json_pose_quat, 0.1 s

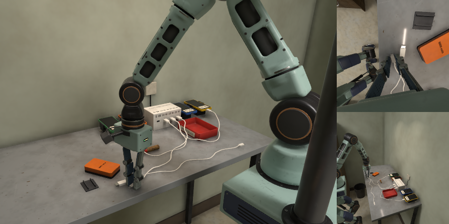R 375 225 822, 0 1 -100, 97 22 1, 18. Base. Camera -223 608 1316, 71 -61 -36, -64 -77 3
{"arm": {"position": [0.375, 0.225, 0.822], "rotation": [0.001, -0.623, -0.782, -0.005], "gripper": 0.018}, "base": [0.000, 0.000, 0.000]}

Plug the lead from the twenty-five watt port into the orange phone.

{"arm": {"position": [0.375, 0.225, 0.821], "rotation": [0.001, -0.621, -0.783, -0.004]}}
